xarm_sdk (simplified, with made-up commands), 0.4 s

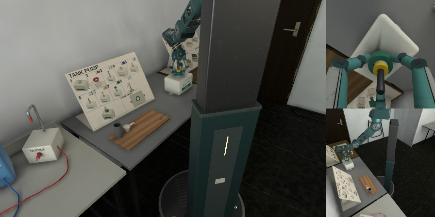R 536 7 130, 0 0 -100, 64 76 0, 47, tips 0 -33 152, 28 16 152, -26 15 152. Base. Camera -737 349 692, 83 -15 -54, -20 -98 -3
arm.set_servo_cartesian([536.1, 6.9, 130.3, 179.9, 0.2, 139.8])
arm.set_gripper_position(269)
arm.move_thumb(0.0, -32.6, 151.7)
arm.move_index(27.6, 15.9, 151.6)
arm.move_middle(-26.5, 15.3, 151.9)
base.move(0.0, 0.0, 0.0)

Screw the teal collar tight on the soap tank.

arm.set_servo_cartesian([534.1, 7.4, 130.4, 180.1, -0.1, 131.1])
arm.set_gripper_position(184)
arm.move_thumb(0.0, -17.6, 146.3)
arm.move_index(8.5, 4.4, 143.2)
arm.move_middle(-6.7, 4.0, 142.6)
